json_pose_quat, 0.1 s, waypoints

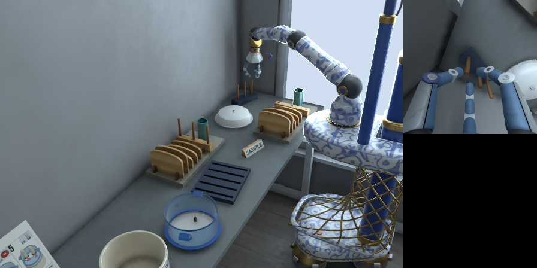R 646 -262 156, 5 -2 -100, 2 100 -2, 30, tips 0 -23 147, 20 12 146, -20 11 146. Base. Camera -242 1723 1133, 46 -71 -54, -86 -51 -5
{"arm": {"position": [0.646, -0.262, 0.156], "rotation": [0.026, 0.011, 1.000, -0.012], "gripper": 0.030, "thumb": [0.000, -0.023, 0.147], "index": [0.020, 0.012, 0.146], "middle": [-0.020, 0.011, 0.146]}, "base": [0.000, 0.000, 0.000]}

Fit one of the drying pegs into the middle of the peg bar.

{"arm": {"position": [0.655, -0.263, 0.155], "rotation": [0.031, 0.014, 0.999, -0.012], "gripper": 0.031, "thumb": [0.000, -0.024, 0.147], "index": [0.020, 0.012, 0.147], "middle": [-0.021, 0.012, 0.147]}}
